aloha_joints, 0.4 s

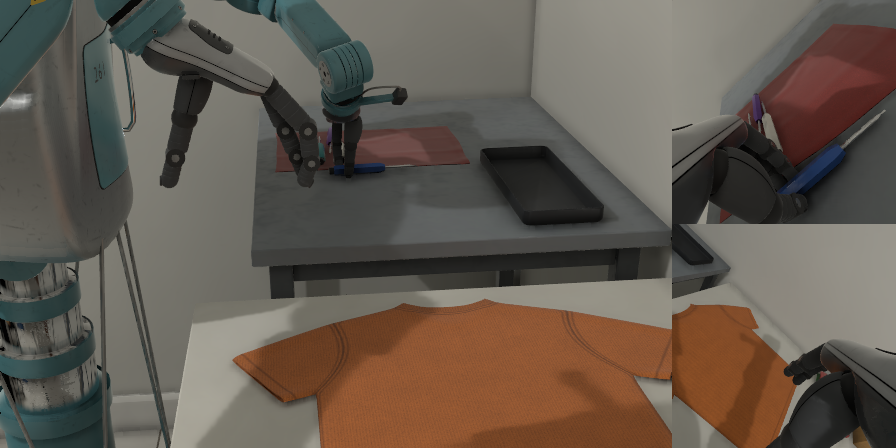R joints -16 60 62 131 78 -98 14, 332 -460 1073, 0 0 -100, 100 0 0, 96, tips 15 -12 123, 21 106 124, 4 106 125. L joints 85 27 -105 89 67 -104 161, 481 233 835, 0 0 -100, 7 -100 0, 14, tips 15 -31 124, 21 -59 126, 4 -60 125. Torso joints 301. Base. Camera 372 -1208 1330, 6 92 -38, 100 -7 -3
[1.492, 0.465, -1.840, 1.550, 1.162, -1.820, 2.803, 0.14, 0.015, -0.031, 0.124, 0.021, -0.059, 0.126, 0.004, -0.060, 0.125, -0.275, 1.045, 1.084, 2.290, 1.362, -1.715, 0.242, 1.00, 0.015, -0.012, 0.123, 0.021, 0.106, 0.124, 0.004, 0.106, 0.125, 0.301, 0.000, 0.000, 0.000]

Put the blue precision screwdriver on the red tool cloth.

[1.542, 0.501, -1.811, 1.621, 1.188, -1.873, 2.788, 0.01, 0.016, -0.040, 0.122, 0.020, -0.053, 0.124, 0.004, -0.057, 0.124, -0.275, 1.045, 1.084, 2.291, 1.362, -1.715, 0.242, 1.00, 0.015, -0.012, 0.123, 0.021, 0.106, 0.124, 0.004, 0.106, 0.125, 0.301, 0.000, 0.000, 0.000]
